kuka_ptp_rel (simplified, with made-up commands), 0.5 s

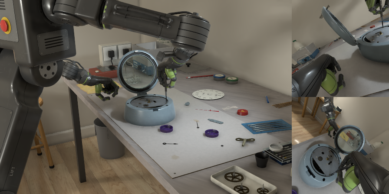R joints 61 60 -82 97 105 -41 -53, 462 -208 123, 7 7 -99, 31 95 9, 0, tips 17 36 106, 19 53 108, 7 45 62, -10 43 55, -22 42 51. L joints 44 43 -92 103 -17 -37 97, 450 78 26, 22 -29 -93, -91 29 -31, 3, tips 17 -34 107, 18 -60 107, 6 -43 74, -10 -40 66, -21 -39 59. Torso joints 471. Base. Camera -620 -997 554, 73 60 -33, 62 -78 -4

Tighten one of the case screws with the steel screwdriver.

R: PTP_REL {A1 0.08, A2 -1.23, A3 1.19, A4 -2.27, A5 3.28, A6 -4.35, A7 -6.32}
R: SET_thumb({thumb_x -0.8, thumb_y -6.0, thumb_z 2.5})
R: SET_index({index_x -2.0, index_y 6.4, index_z 4.4})
L: GRIP(2.9)
